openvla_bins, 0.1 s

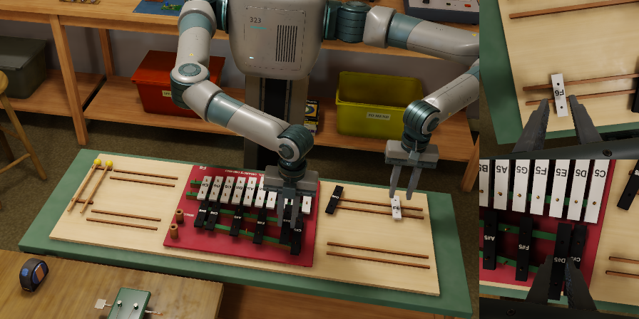R 123 162 1389, -1 77 64, 98 12 -13, 21. L 449 95 1484, -1 77 63, -99 -11 11, 35. Base. Camera 1909, 1 -77 -64

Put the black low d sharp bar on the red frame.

127 128 128 128 128 128 1 127 128 128 128 128 128 70 128 128 128
